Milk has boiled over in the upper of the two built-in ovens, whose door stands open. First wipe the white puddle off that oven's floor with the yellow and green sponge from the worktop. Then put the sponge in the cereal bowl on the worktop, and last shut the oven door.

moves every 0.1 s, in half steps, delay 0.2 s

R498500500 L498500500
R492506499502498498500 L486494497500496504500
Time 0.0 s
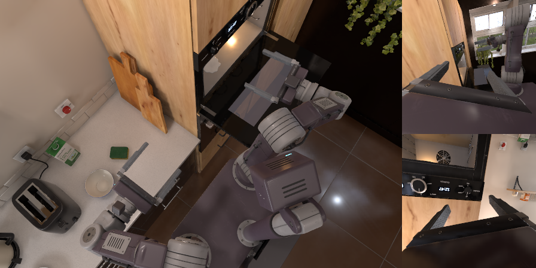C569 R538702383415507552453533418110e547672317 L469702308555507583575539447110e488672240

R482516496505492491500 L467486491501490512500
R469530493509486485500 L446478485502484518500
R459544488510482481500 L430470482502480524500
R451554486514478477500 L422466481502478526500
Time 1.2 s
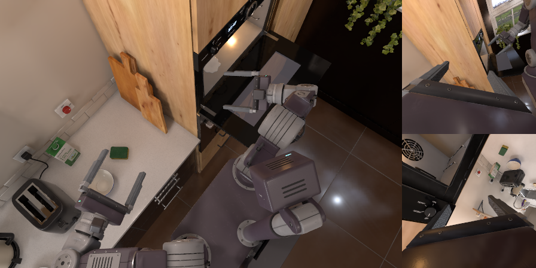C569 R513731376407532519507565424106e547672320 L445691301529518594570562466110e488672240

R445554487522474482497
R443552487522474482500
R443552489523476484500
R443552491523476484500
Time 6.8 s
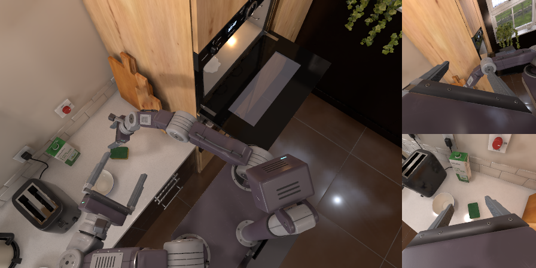C569 R388827367436577498497500600089e479738346 L445700301529518594571562466110e488680240

R504542498e500542500 L504542500e500542500
R504538498e500540500 L504540498e500542500
R504538500e500540500 L504540498e500542500
R502538500e500542500 L504540500e500542500
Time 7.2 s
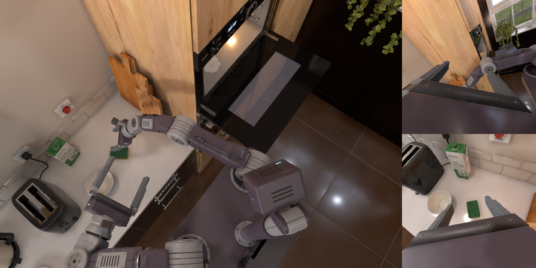C569 R388837367436577498497500600089e479748346 L445710301529518594571562466110e488688240

R502542500e500544500 L504542500e500542500
R502540500e500542500 L504538500e502542500
R502538500e500540500 L502538500e500542500
R504538500e500540500 L502540500e500542500
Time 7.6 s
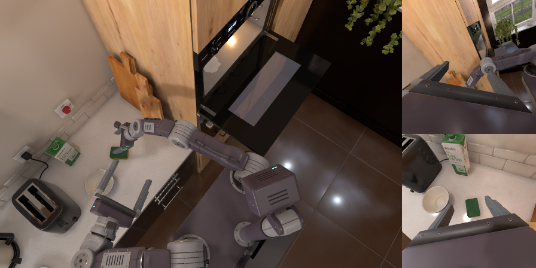C569 R388846367436577498497500600089e479757346 L445719301529518594571562466110e488698240

R504540500e500542500 L504542500e500542500
R502540500e500542500 L504540500e502542500
R502540500e500542500 L504540500e502542500
R502540500e500542500 L504540500e500542500
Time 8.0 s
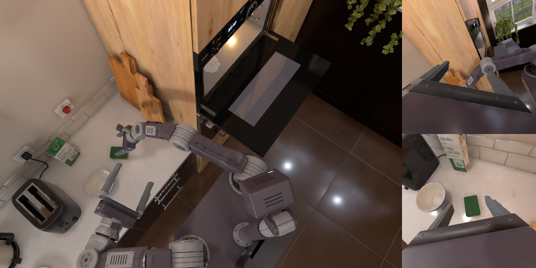C569 R388854367436577498497500600089e479766346 L445728301529518594571562466110e488707240

R502540500e500542500 L504540500e500542500
R502538500e500540500 L502538498e500542500
R504536500e500538500 L502536498e500542500
R504528500e502532500 L504530500e502542500
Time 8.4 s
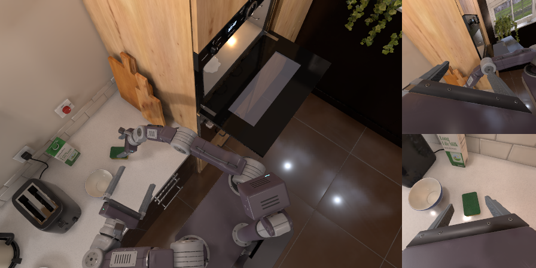C569 R388863367436577498497500600089e479775346 L445736301529518594571562466110e488716240

R502518500e502522498 L504520500e502532500
hold
hold
hold
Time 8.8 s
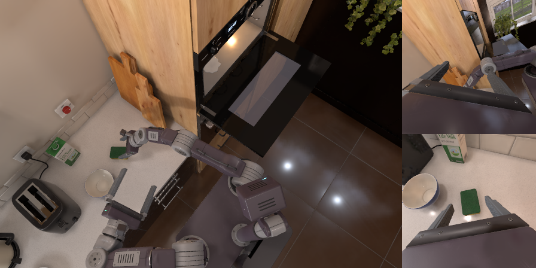C569 R388868367436577498497500600089e480780345 L445741301529518594571562466110e488722240

hold
hold
R498514498500500502500
R494530499501502506500
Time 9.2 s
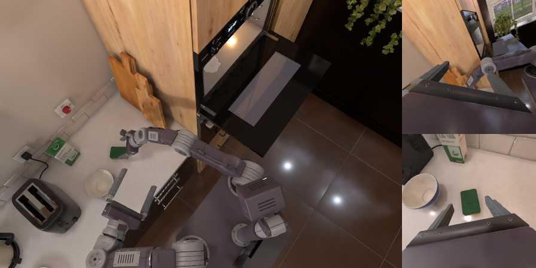C569 R388868367436577498497500600089e479780345 L445741301529518594571562466110e488722240

R492542499501502508500
R490546499501502510500
R488548499501504510500
R490548499499504508500
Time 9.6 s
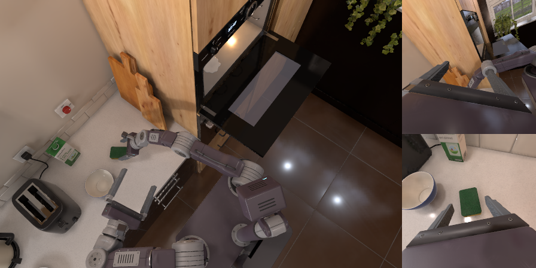C569 R386876367432574499498500600089e478788346 L445741301529518594571562466110e488722240

R492538497499502508500
R494524499
R498512500
R502502500500500502500
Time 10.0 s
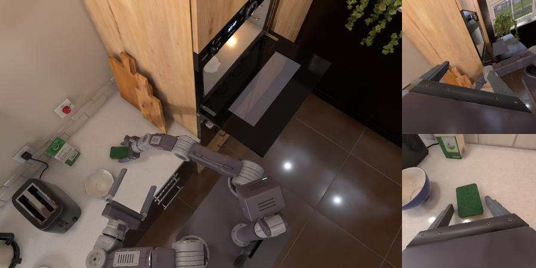C569 R384884367429570500500500600089e478797345 L445741301529518594571562466110e488722240

hold
R502498500500500500460
R502500498500500500460
R502500498500500500460
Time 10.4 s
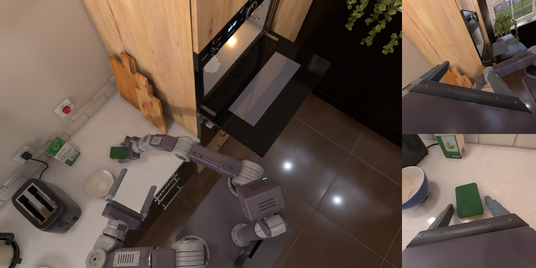C569 R384885367428570500500500600089e478798345 L445741301529518594571562466110e488722241

R502498500500500500470
hold
hold
hold
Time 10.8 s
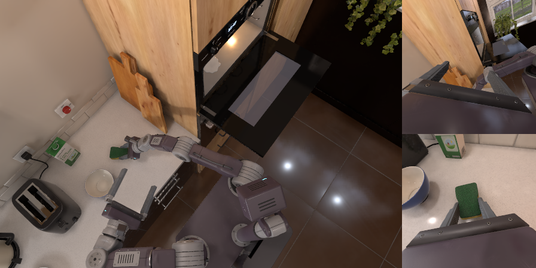C569 R384885367428570500500500600048e478798345 L445741301529518594571562466110e488722240

hold
hold
R502500500500500500497
hold
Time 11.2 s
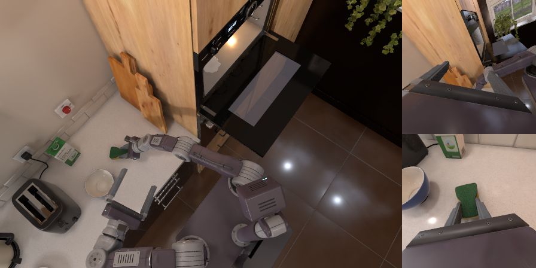C569 R383885367428570500500500600037e478798345 L445741301529518594571562466110e488722240

hold
R510482499500500498500
R518460498501500494500
R522442498501500490500
